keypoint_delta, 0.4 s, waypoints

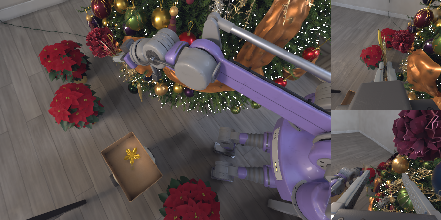R 208 71 419, -85 43 32, 29 -13 95, 80. L -143 456 378, -63 66 42, 52 -5 85, 6. Camera 1356, 5 93 38, 100 -5 0

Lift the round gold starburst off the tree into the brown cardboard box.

R500500500 L488605407502499503513516492
